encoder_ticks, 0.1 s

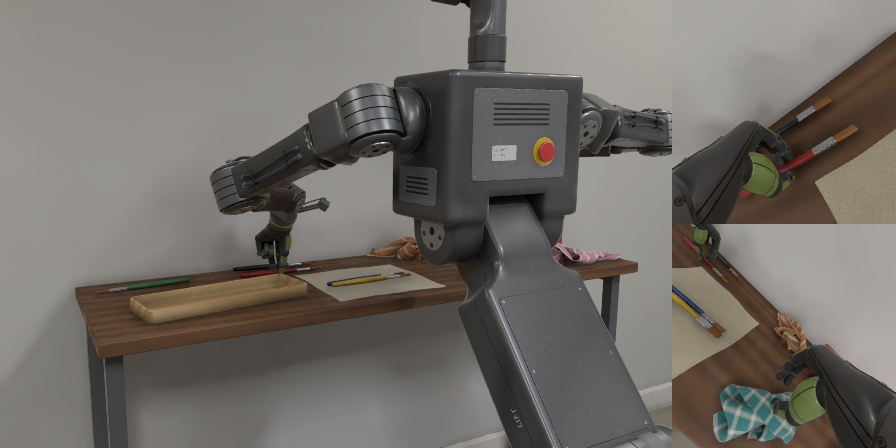R joints 28 85 -39 134 53 -57 46, 386 -300 129, 0 0 -100, 99 17 0, 25, tips 15 27 124, 24 66 126, 7 67 125, -10 40 66, -21 39 60. L joints 64 28 -80 75 38 -58 57, 621 143 15, 0 0 -100, -100 -1 0, 8, tips 15 -34 124, 24 -57 126, 7 -58 125, -10 -40 60, -21 -40 54. Torso joints 404. Base. Camera -835 729 376, 88 -45 -16, -46 -89 0
2367,3016,1600,3575,2653,1401,2576,25,15,27,124,24,66,126,7,67,125,-10,40,66,-21,39,60,2777,2372,1142,2901,2481,1384,2701,8,15,-34,124,24,-57,126,7,-58,125,-10,-40,60,-21,-40,54,404,0,0,2048

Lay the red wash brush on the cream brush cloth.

2366,3016,1600,3575,2653,1401,2576,25,15,27,124,24,66,126,7,68,125,-10,41,66,-21,39,60,2780,2373,1144,2905,2483,1379,2700,0,17,-47,120,22,-50,123,6,-52,123,-10,-41,57,-21,-41,52,404,0,0,2048
